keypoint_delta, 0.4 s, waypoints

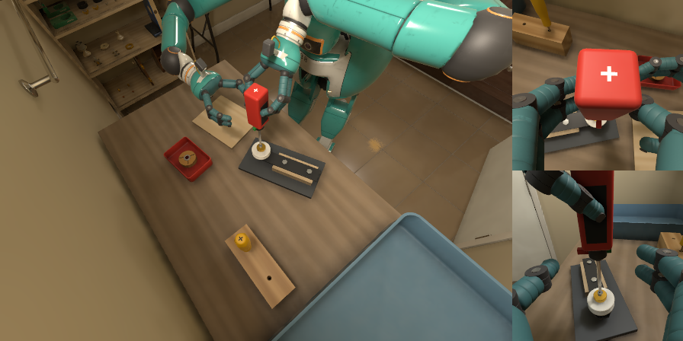R -80 465 423, 77 18 -61, -62 0 -78, 79, tips 0 -49 145, 12 47 147, -12 48 147. L -22 418 381, -45 70 -55, -78 -1 63, 36, tips 0 32 146, 12 -21 146, -12 -21 146. Base. Camera 675, -6 89 45, 100 7 0

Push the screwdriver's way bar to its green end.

R500500500497500496502500503t500501501i500500500m500500500 L499506498511501492488501510t500473491i500520492m500520493
